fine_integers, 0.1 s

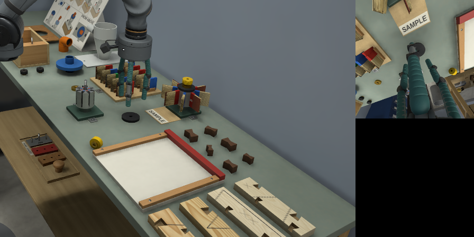R 538 -226 71, 0 0 -100, 30 -95 0, 70. Base. Camera -134 -1292 685, 56 68 -47, 81 -58 12
53789,-22625,7085,31017,4776,53,6965,0,0,0

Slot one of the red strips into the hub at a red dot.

55469,-17597,8807,31269,2778,43,2972,-4,-3,-2
